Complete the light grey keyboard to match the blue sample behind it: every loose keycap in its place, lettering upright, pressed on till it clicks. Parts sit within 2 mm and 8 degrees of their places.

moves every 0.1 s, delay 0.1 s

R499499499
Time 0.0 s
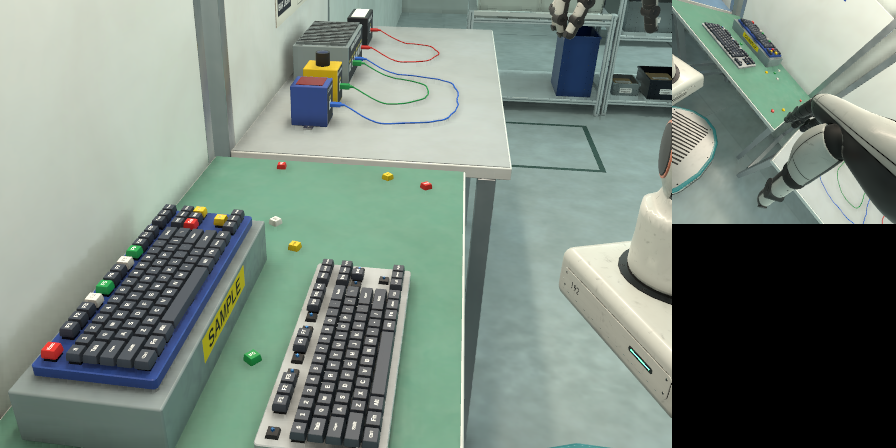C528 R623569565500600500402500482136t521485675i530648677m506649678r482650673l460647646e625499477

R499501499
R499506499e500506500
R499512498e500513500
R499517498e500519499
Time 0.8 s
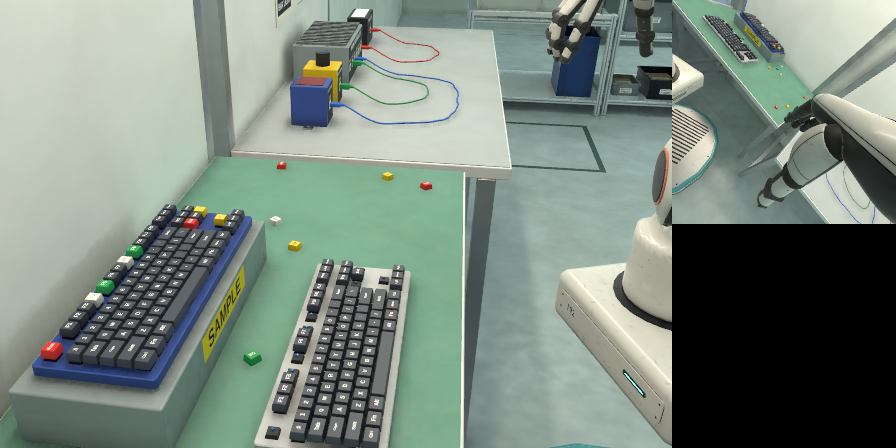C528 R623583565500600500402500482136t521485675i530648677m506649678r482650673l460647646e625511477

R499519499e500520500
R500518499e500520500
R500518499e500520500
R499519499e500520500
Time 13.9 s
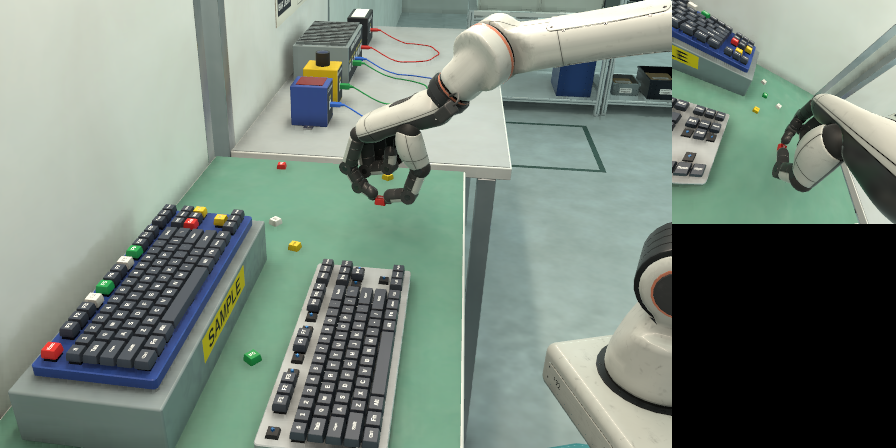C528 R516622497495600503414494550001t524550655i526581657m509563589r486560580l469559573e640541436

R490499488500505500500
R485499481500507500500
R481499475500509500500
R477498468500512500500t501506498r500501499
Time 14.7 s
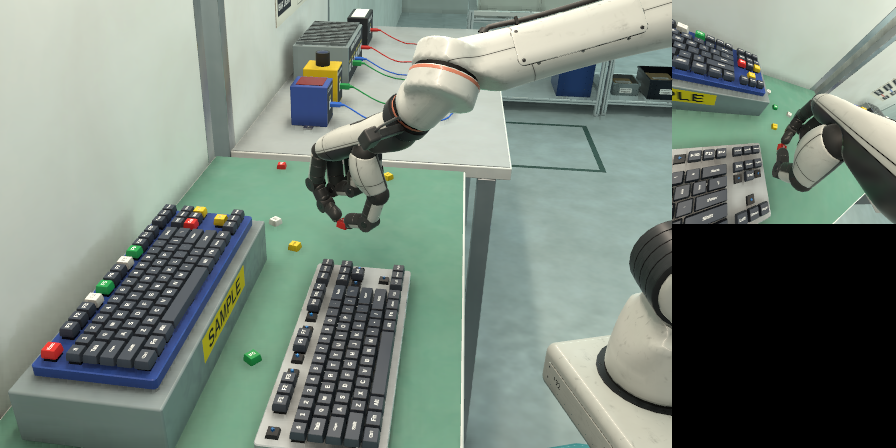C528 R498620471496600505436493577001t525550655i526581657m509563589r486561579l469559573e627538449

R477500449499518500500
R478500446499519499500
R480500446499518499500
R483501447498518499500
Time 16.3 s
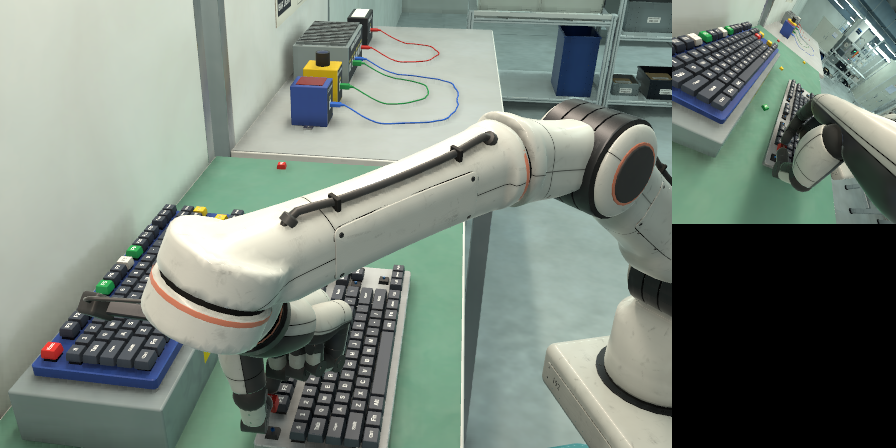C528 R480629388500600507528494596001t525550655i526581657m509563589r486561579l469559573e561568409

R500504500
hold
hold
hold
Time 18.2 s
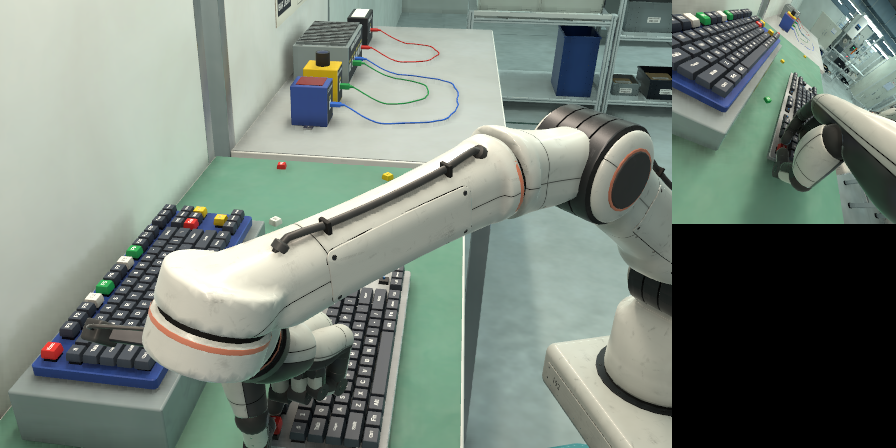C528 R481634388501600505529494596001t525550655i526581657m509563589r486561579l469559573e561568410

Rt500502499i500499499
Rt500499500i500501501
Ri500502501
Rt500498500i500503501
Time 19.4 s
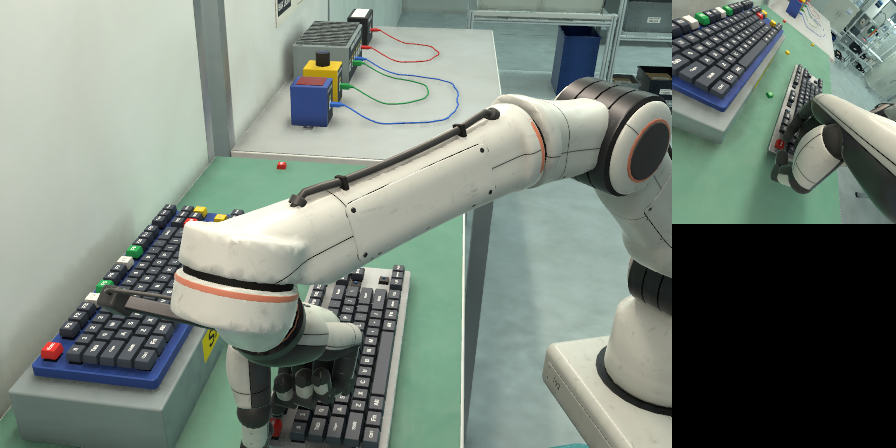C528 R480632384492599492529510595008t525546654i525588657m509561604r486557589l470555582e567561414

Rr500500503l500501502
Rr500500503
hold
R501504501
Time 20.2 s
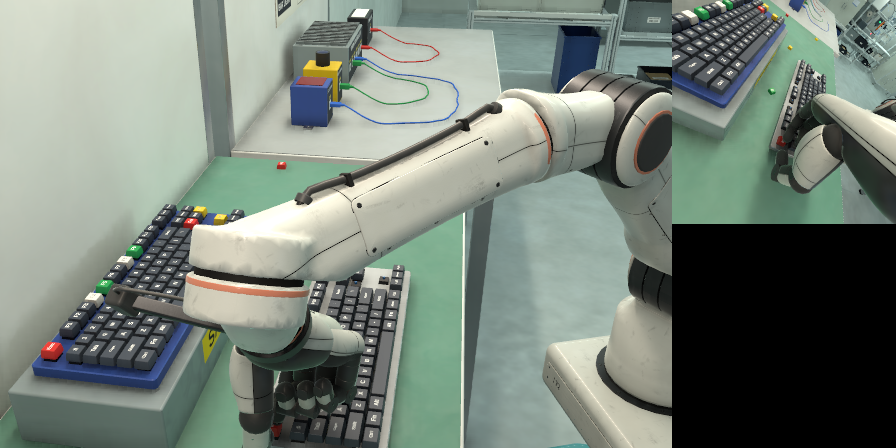C528 R480634384491599492529511595007t525546654i525586654m509561605r486557594l470556585e567560414

Ri499502504
R500508499i499502505
R500508499499500499500
R500507499t500498501i499506506
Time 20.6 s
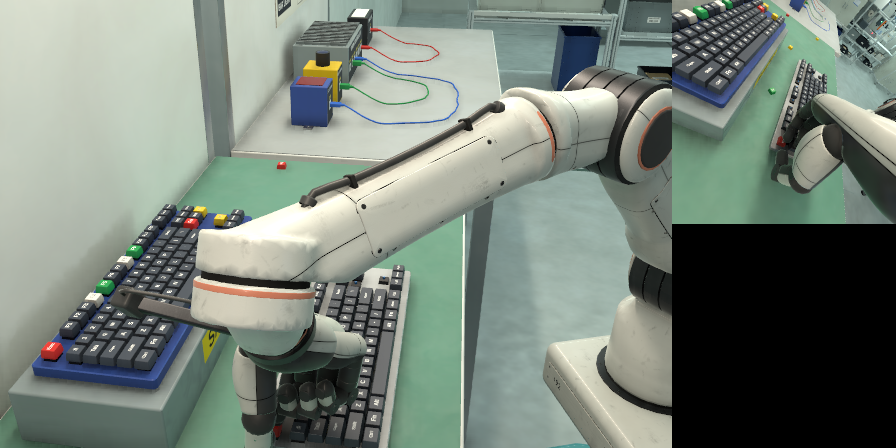C528 R481634384490599492528511595006t525546654i526585654m509561605r486557594l470556585e567560414

R500499499t500498500i498507506
R500490499t500499500i498507506
R500485501i498507505
R500482505500501500500i499503501
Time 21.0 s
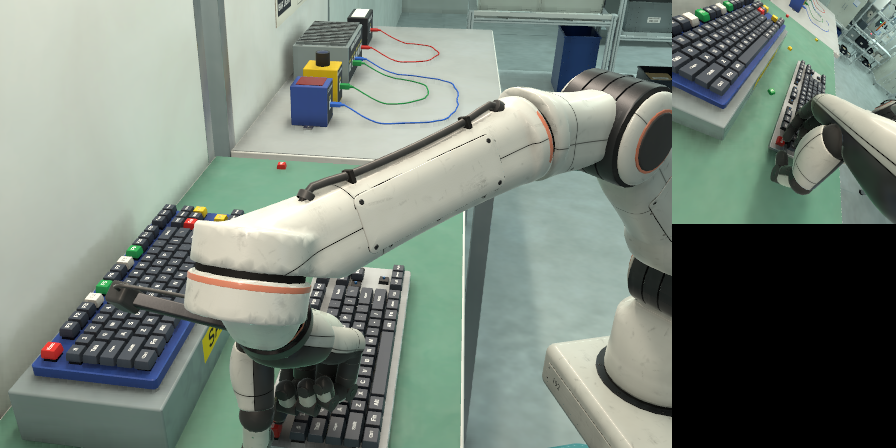C528 R480631383491599491528511595011t524544654i524592660m509562606r486557594l470556585e567560414

R499477517501505501500i501498497
R496473530503510501500i501497496
R493480543504515501500
R492495549505517501500i500499499
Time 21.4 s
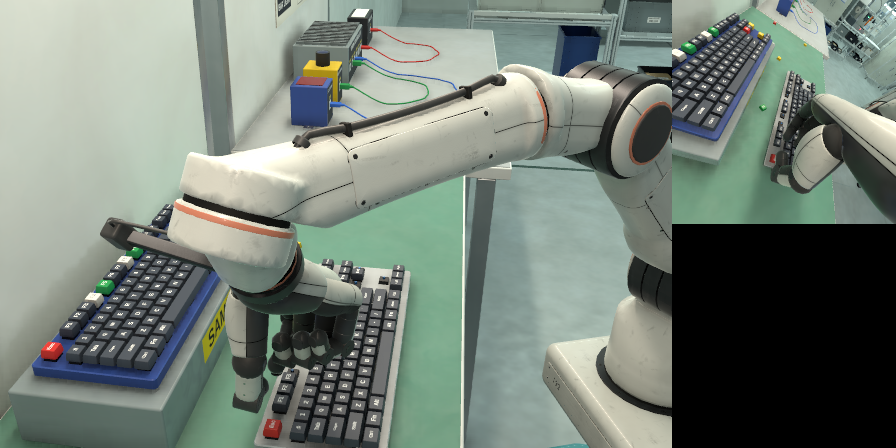C528 R478621395489599496541508591010t524544654i525590657m509562606r486557594l470556585e566559418

R492506550506517500500i500499500
R492512548506517500500
R493518540505514500500
R496521531504510500500
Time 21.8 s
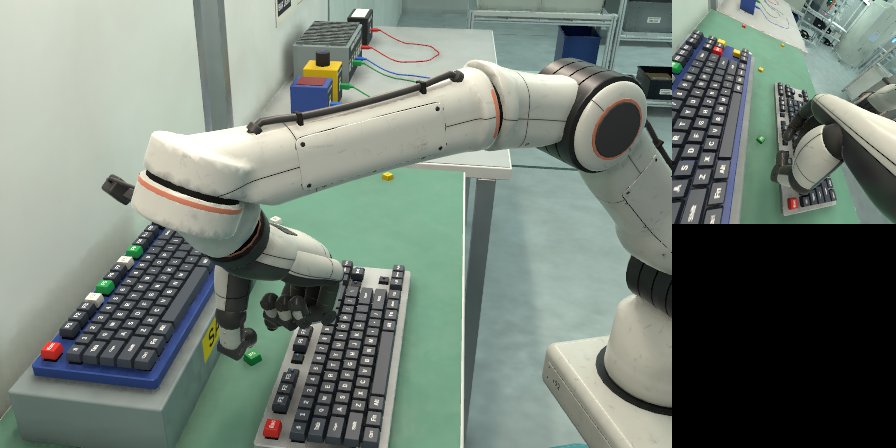C528 R475626416489599506562503579010t524545654i525589657m509562606r486557594l470556585e561561424

R498520520503507500500
R499517510
R500510504501501500500
R502504502
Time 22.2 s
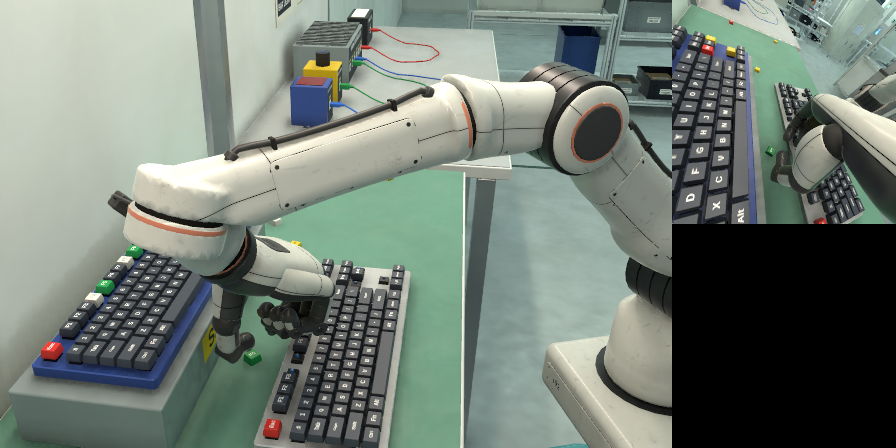C528 R474633421489599509567500575010t524545654i525589657m509562606r486557594l470556585e559562425

hold
hold
hold
R496506503
R493512506
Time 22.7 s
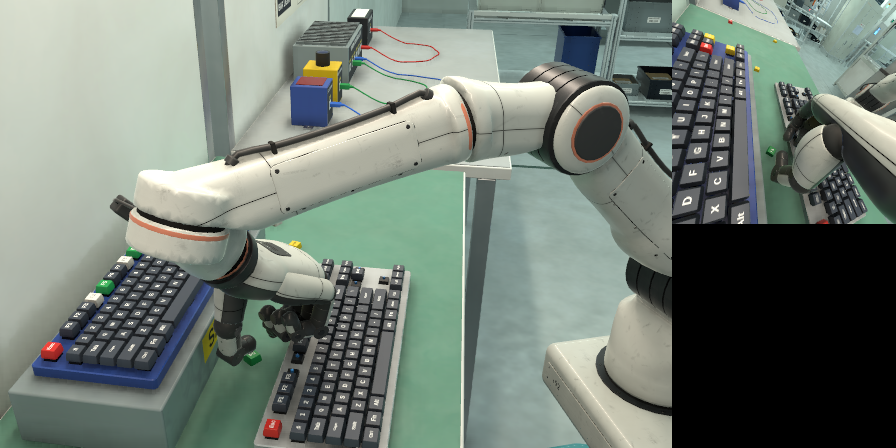C528 R474634422489599509567500575010t524545654i525589657m509562606r486557594l470556585e559562425

R493514506
R496511504
R499507502
hold
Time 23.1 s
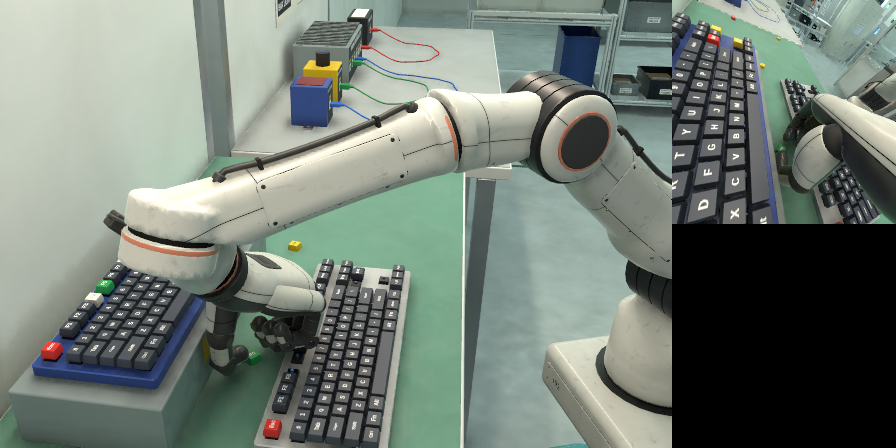C528 R472640424489599510567500575010t524545654i525589657m509562606r486557594l470556585e556564425

R501500501
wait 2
Rt500502500i500497500
Rt500504500i501495500
Rt500504500i501495500
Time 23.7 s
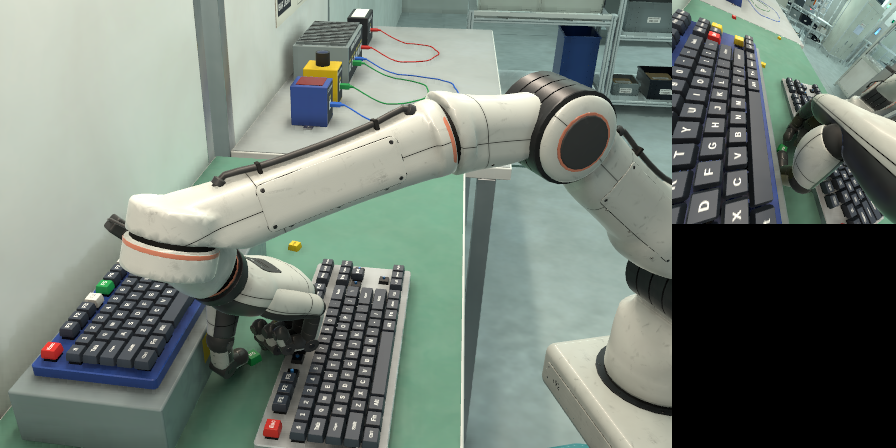C528 R472640424490599510567500575008t525546654i525588657m509561605r486557594l470556585e556564425

Rt500503500i501495500
Rt500503500i500495500
Rt500503500i500495500
Rt500503500i500495500
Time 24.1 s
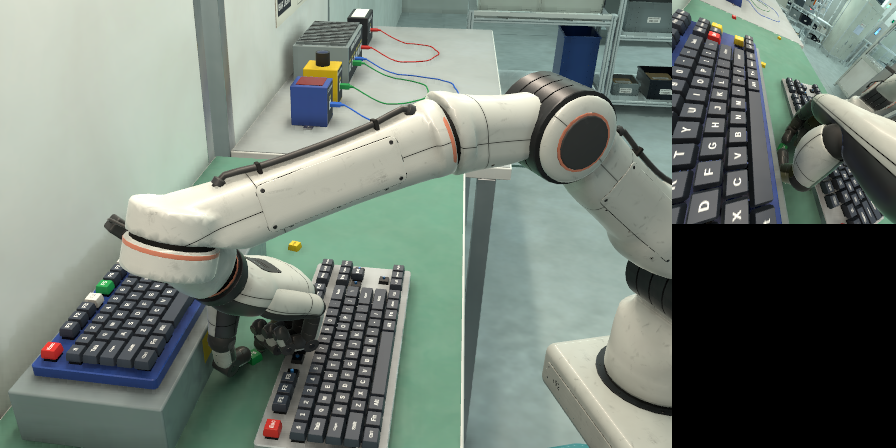C528 R472640424490599510567500575001t524550655i526582657m509561605r486557594l470556585e556564425

Rt500500499i500498498
Rt501503498i501496497m500500497r500501497l501500497
Rt501505497i501494496m500499495r500500496
R501499500r500500496l501501496
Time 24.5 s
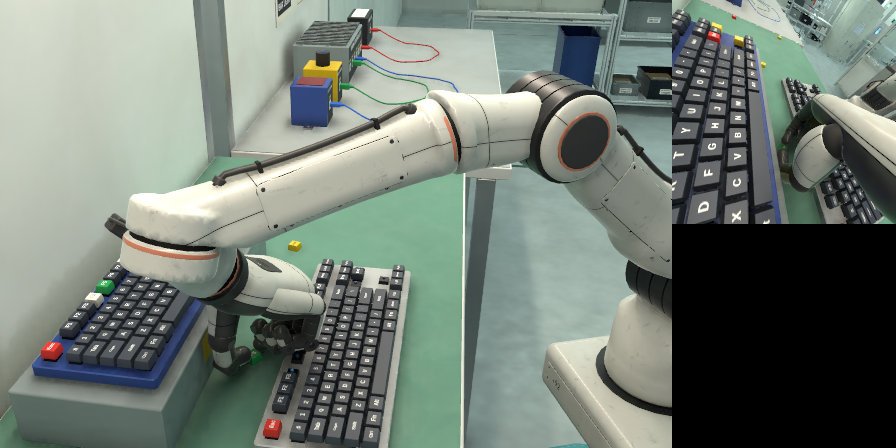C528 R472640424489599509567500575001t525549655i526581657m509561603r486558592l470556583e557564425

R501496500t500507497m500500495r500500496l501501496
R501492501500499500500m500500495r500500496
R503481501500496500500t500505498i501495498m500500496r500501496l500501497
R508472499500492500500t501503499i501497499m500500496r500501496l500501497
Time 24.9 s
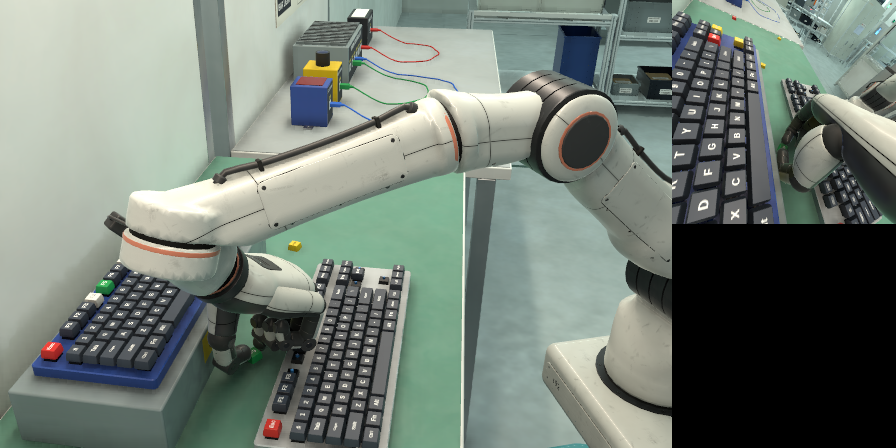C528 R472638424489599509566500576001t524549655i526581657m509561597r486557587l470557579e558563426

R516470496500483500500m500501497r499501497l500501497
R523475494500474500500t500504498i500496498m500502498r499502498
R527485493500471500500t500505498m500502498r499502498l500500498
R525495494500473500500i501495498m500501497r500502498l500501498
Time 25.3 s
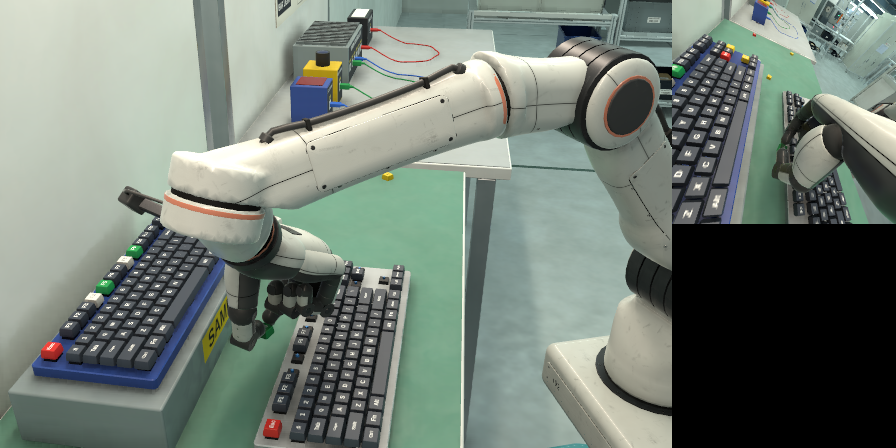C528 R479627421487599505540501592001t524549655i526581657m509562593r486559583l469558575e575550428

R518505496501480500500t501506497m500501497r500502497l500501498
R512509497501487500500t501507497i501494497
R507507498500494500500
R503504500i501493497m500500499
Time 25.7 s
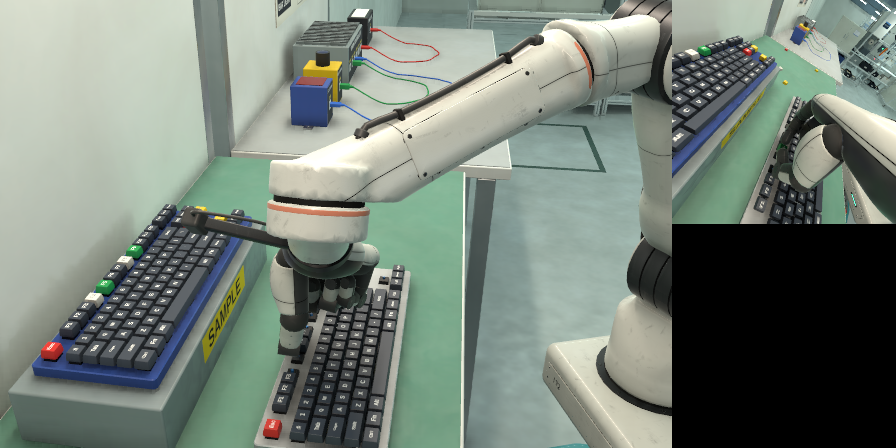C528 R486629419486599502514500599002t524549655i526581657m509564590r486561580l469559573e585545431

Ri501494497l500500499
Rt501504498i501496498l501500500
R501499501500500500500m500500502r500499502l501499502
Rm500499504r500499503l501499503
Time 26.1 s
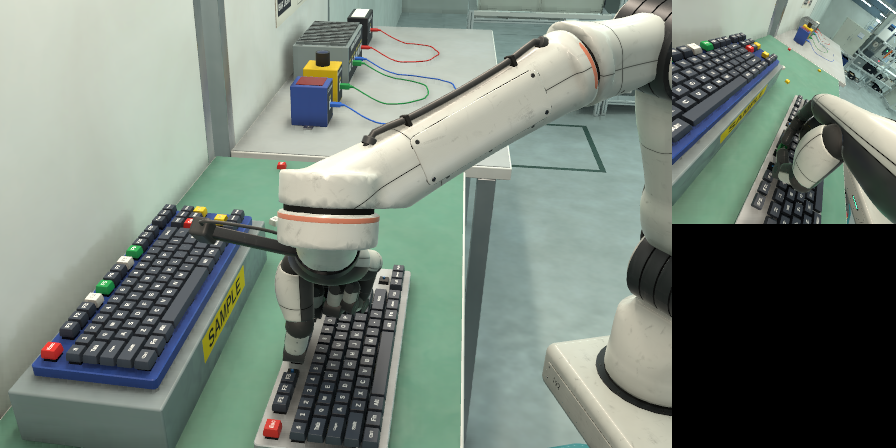C528 R486630418486599502514500599002t525549655i526581657m509564589r486561580l469559573e585545431

R501500501t500504499m500499504r500499503
R500503501500501500500m500499503l501499502
R500506501
R500507500500501500500
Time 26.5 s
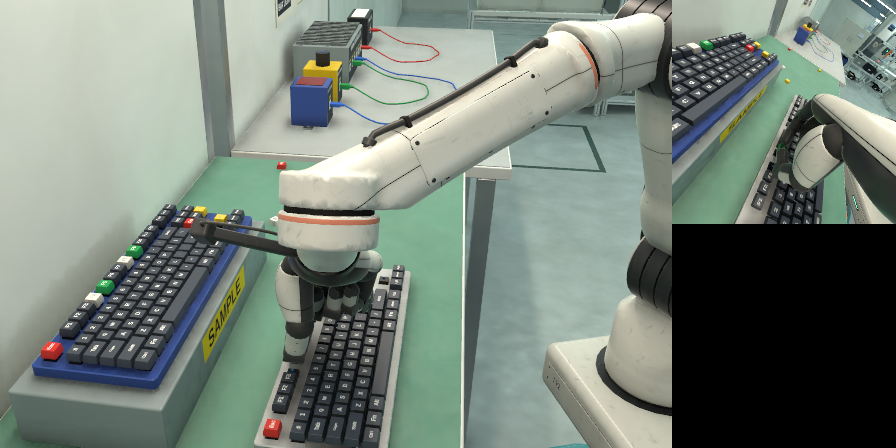C528 R486631419486599502514500599001t524549655i526581657m509562594r486560583l469558576e584545431

R501505500
R501502501
hold
hold
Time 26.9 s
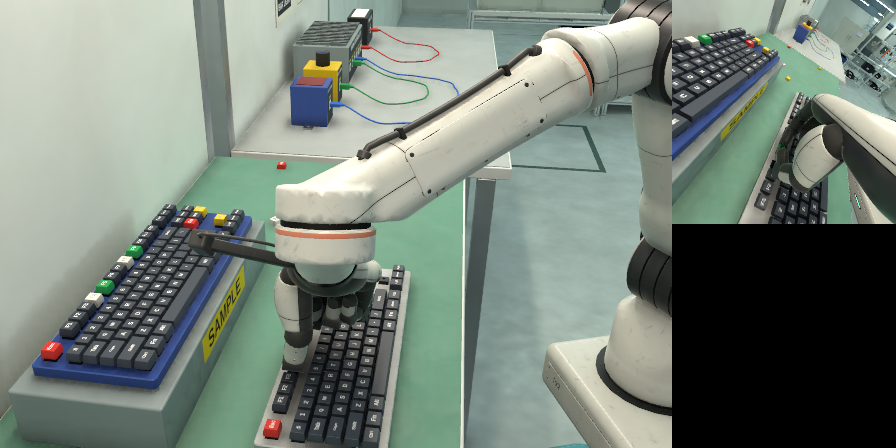C528 R486633419486599503515500599001t524549655i526581657m509562594r486560584l470557576e584545431

hold
Rt500502499i500498499
Rt500501500i500499500
Rt500499500i500501500
Rt500498500i500502500
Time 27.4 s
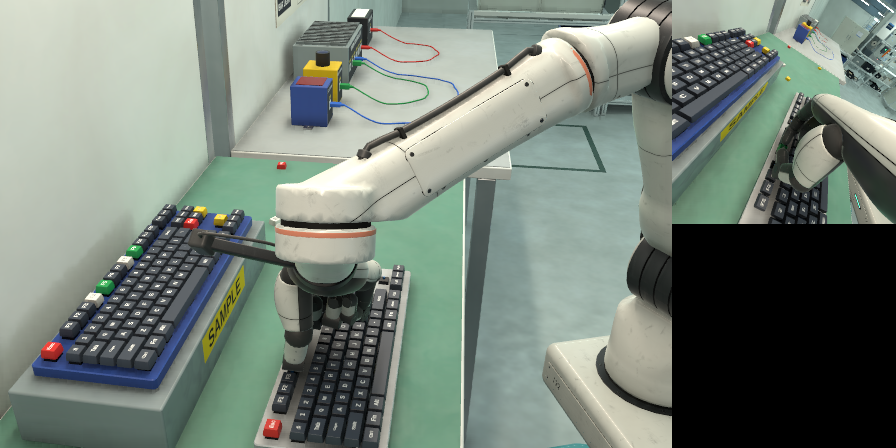C528 R486633419486599502515500599001t524549655i526581657m509562594r486560584l470557576e584545431

Rt500497500i500503500
R501499500t500497500i499506500m500499505r500498504l500499502
R501496497496500498500t500499499m500499508r500497505l500500504
R502493493493499496500m499500508r500497505l500500504
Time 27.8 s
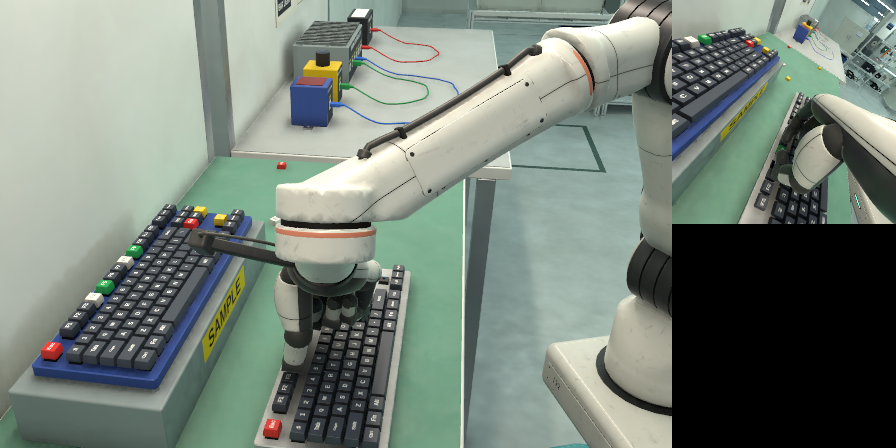C528 R486633418487599500515502599007t524546655i525587657m509561599r486558587l469557578e584545431

R502494492492499495500m499500503r500499504l500500504
R502497492492499496500m500501503r500500503
R501499495495499497500i500499499r500500503l501500502
R501499499498500499500r500501502l501500502
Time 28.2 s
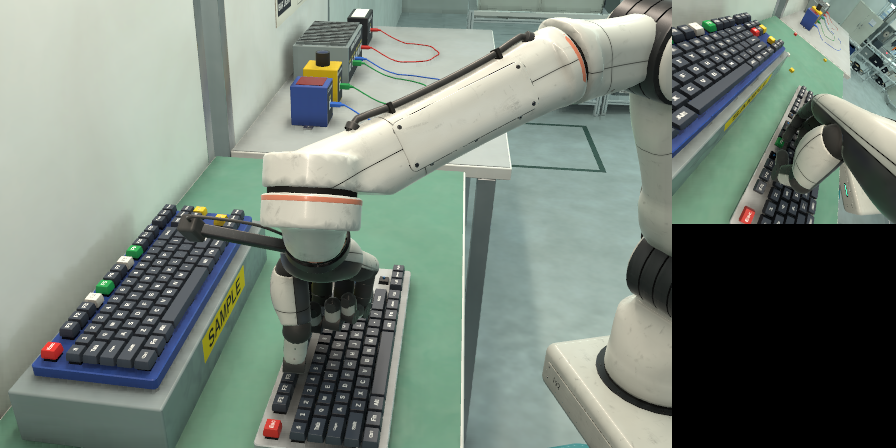C528 R487631414493599490514511598008t524546654i525588657m509562604r486556592l469557583e583545431

Rm500500501r500501502l501499501
Rl500499501
Rl500499501
R500504501
R500509501
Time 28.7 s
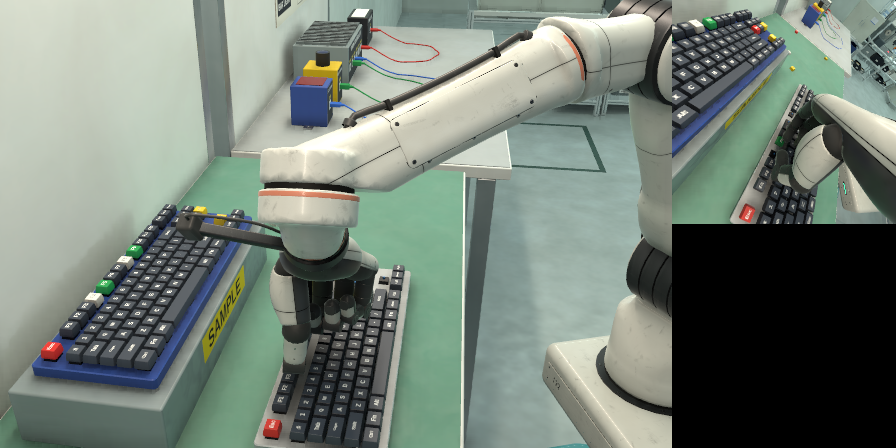C528 R487631414493599490514511598007t524546654i525587656m509562605r486557594l469555584e583545432

R501511501
R501511500
R501511499
Ri499502504
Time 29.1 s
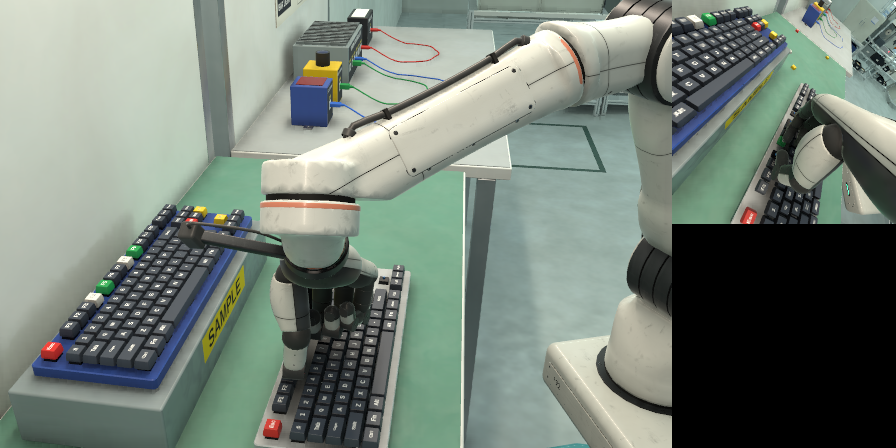C528 R486634414492599490515511598006t524546654i526585653m509562605r486557594l469555585e583545431

hold
Ri499503505
R501507498t500498500i498506506
R501499498i498507506
R501490499i498507506
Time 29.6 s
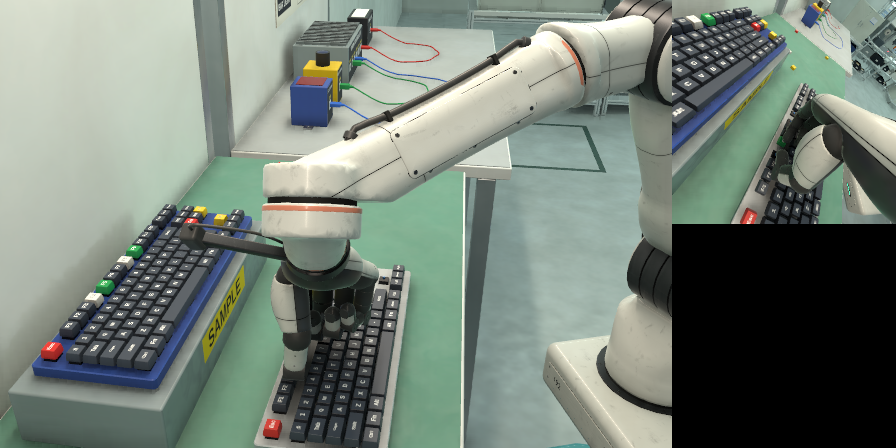C528 R486634414492599491514510598007t524545654i525586655m509562605r486557594l469555585e583545431

R501485501i498507504
R501480505499499500500i499502501
R502469515500496501500i500498497
R502458528501493502500i501496497
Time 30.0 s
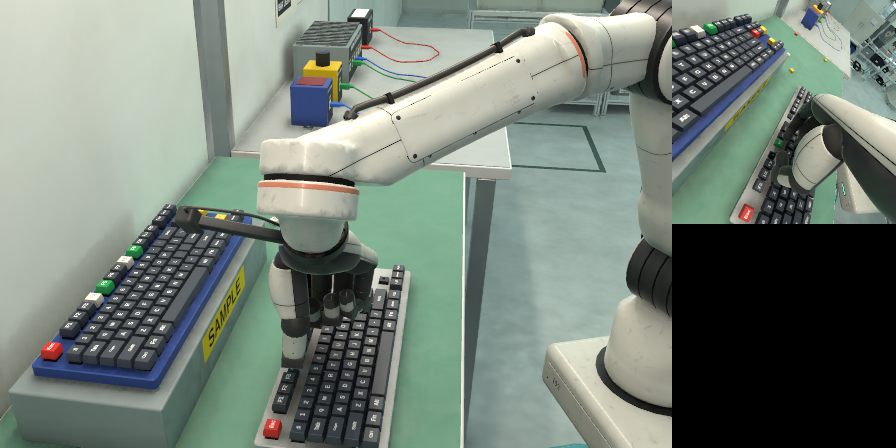C528 R487627415493599490513511599012t524544654i524593660m509562605r486557594l469555585e586544433

R501457542502490503500
R499467550502488503500
R495476555503486503500
R492481557503485504500
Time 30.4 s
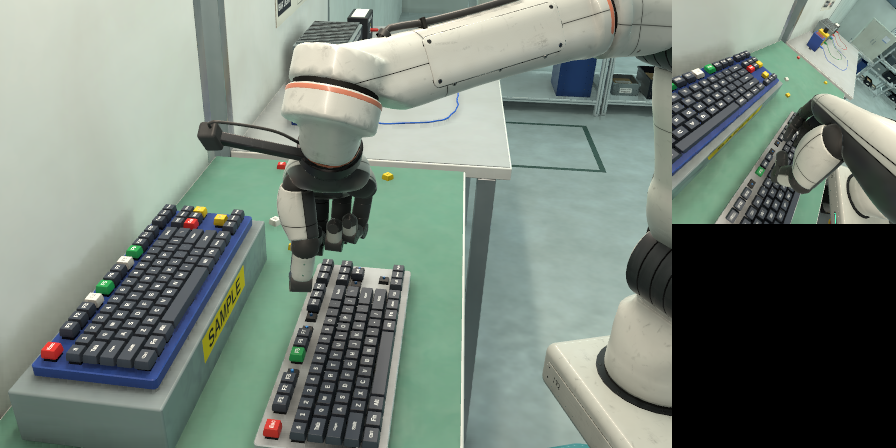C528 R486610434491599491496509600010t524544654i525589657m509562605r486557594l469555585e598539442

R488488557503485505500
R485493558503485505500
R481499557503485505500
R479503556503485506500
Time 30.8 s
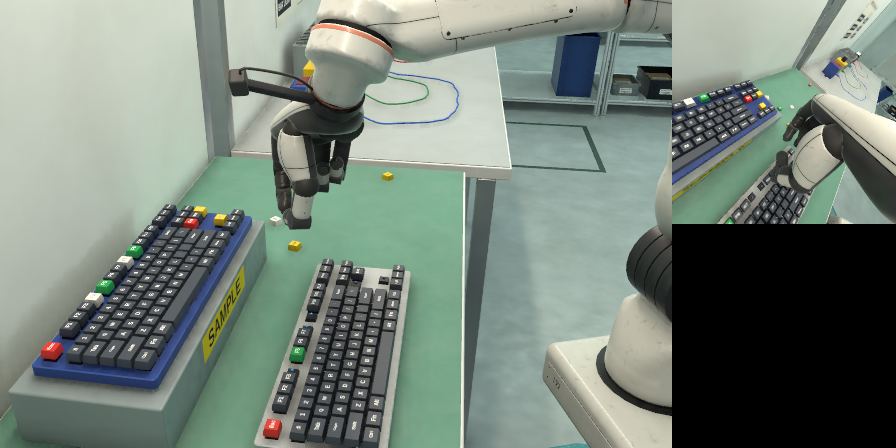C528 R480606459488599491472505596010t524544654i525589657m509562605r486557594l470555585e606538447

R476508554502485507500
R473512554502485507500
R471517550501486507500
R469521547501486507500
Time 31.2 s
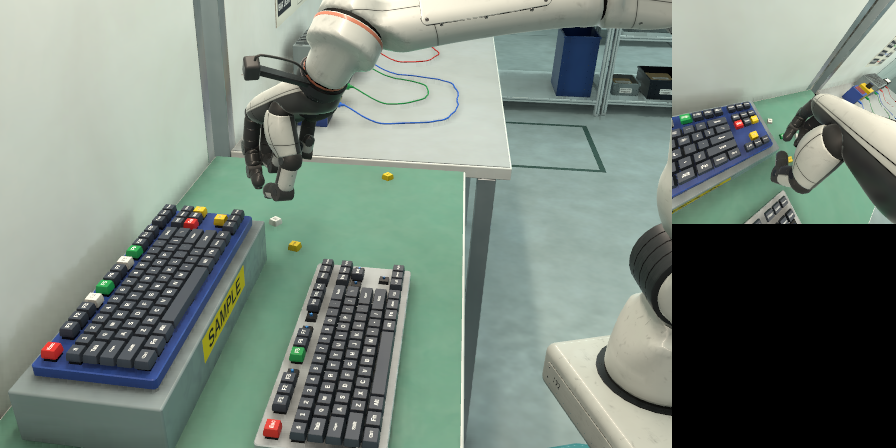C528 R470610482483598489450501587010t524544654i525589657m509562605r486557594l470555585e603538450

R467526544501487507500
R468530540501489506500
R473532531500491505500
R478531523500494505500
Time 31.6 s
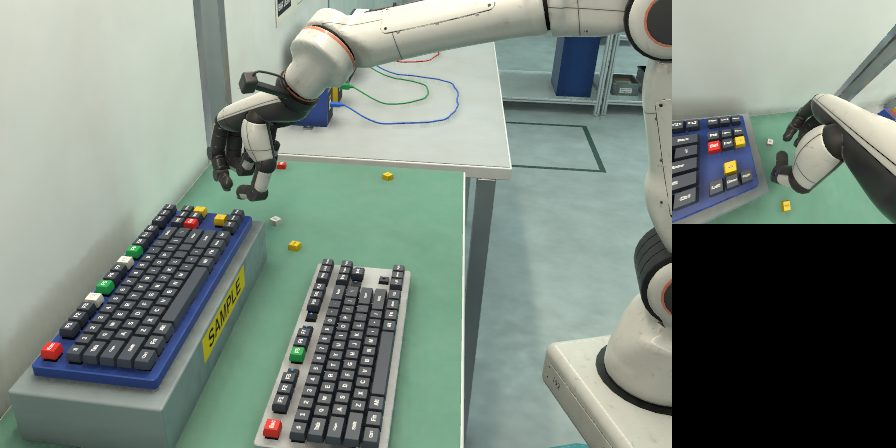C528 R456622500480597486434498575010t524544654i525589657m509562605r486557594l470555585e590542457

R485528515500496504500
R492521507
R497512502
R500506500501500502500
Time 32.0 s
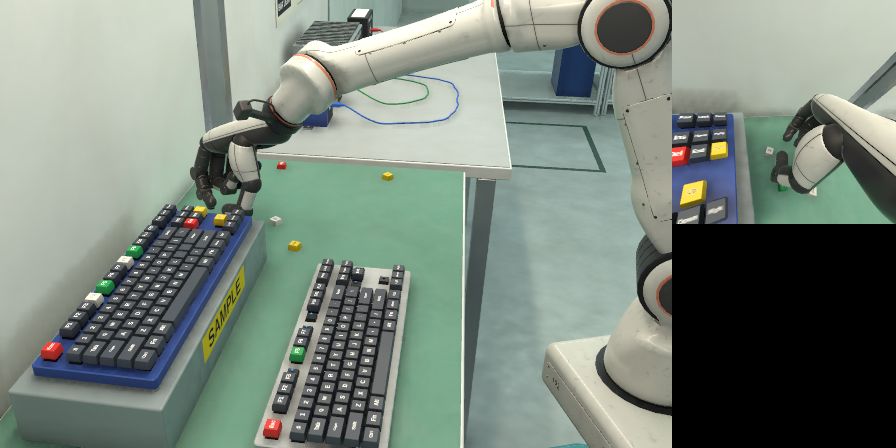C528 R450633506478596484430496571010t524544654i525589657m509562605r486557594l470555585e584544461

R501502499
hold
hold
R500499500
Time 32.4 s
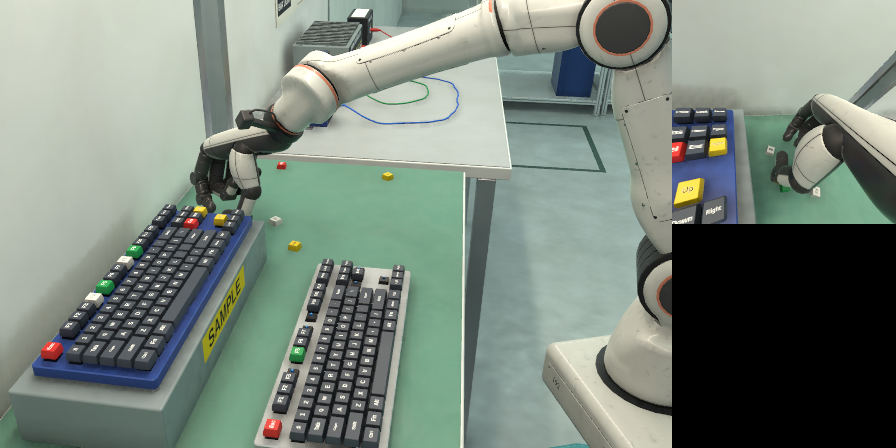C528 R450634506477596485430494571010t524544654i525589657m509562605r486557594l470555585e584544460

R500500499
R496505495500501500500
R493511491
R493513491
